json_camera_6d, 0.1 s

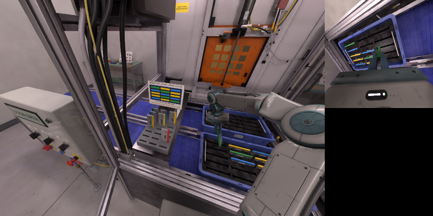R 341 140 662, 25 90 37, -76 -6 64, 9. Base. Head 16 35. Camera 1615, 0 -81 -58
{"arm": {"position": [0.341, 0.140, 0.662], "rotation": [-0.597, 0.442, -0.669, -0.763, -0.057, 0.644], "gripper": 0.009}, "base": [0.000, 0.000, 0.000], "head": [0.280, 0.619]}

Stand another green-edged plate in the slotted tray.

{"arm": {"position": [0.397, 0.168, 0.660], "rotation": [-0.268, 0.417, -0.868, -0.886, 0.247, 0.392], "gripper": 0.000}, "base": [0.000, 0.000, 0.000], "head": [0.279, 0.619]}
